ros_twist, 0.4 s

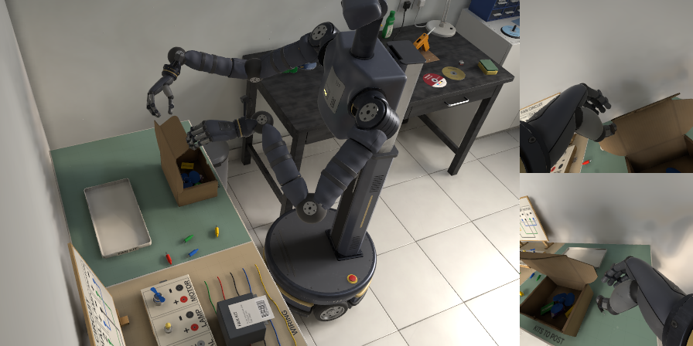R 668 -222 177, -13 71 -69, 98 17 0, 28, tips 15 25 124, 21 68 125, 4 69 125, -12 70 122, -28 72 109. L 594 61 279, 65 -19 -74, -76 -18 -62, 30, tips 15 -24 125, 21 -69 125, 4 -69 125, -13 -70 122, -27 -72 109. Base. Camera 767 1248 1366, -22 -66 -71, -97 24 8

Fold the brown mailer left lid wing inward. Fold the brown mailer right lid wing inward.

right_twist: {linear: {x: 0.099, y: 0.040, z: -0.016}, angular: {x: 0.23, y: -0.01, z: 0.02}}
right_gripper: {position: 0.030}
right_thumb: {thumb_x: 0.000, thumb_y: 0.000, thumb_z: 0.000}
right_index: {index_x: 0.000, index_y: 0.000, index_z: 0.000}
right_middle: {middle_x: 0.000, middle_y: 0.000, middle_z: 0.000}
right_ring: {ring_x: 0.000, ring_y: 0.000, ring_z: 0.000}
right_little: {little_x: 0.000, little_y: 0.000, little_z: 0.000}
left_twist: {linear: {x: 0.006, y: 0.161, z: -0.082}, angular: {x: -0.55, y: 0.41, z: -0.20}}
left_gripper: {position: 0.031}
left_thumb: {thumb_x: 0.000, thumb_y: 0.000, thumb_z: 0.000}
left_index: {index_x: 0.000, index_y: 0.000, index_z: 0.000}
left_middle: {middle_x: 0.000, middle_y: 0.000, middle_z: 0.000}
left_ring: {ring_x: 0.000, ring_y: 0.000, ring_z: 0.000}
left_little: {little_x: 0.000, little_y: 0.000, little_z: 0.000}
cmd_vel: {linear: {x: 0.000, y: 0.000}, angular: {z: 0.000}}
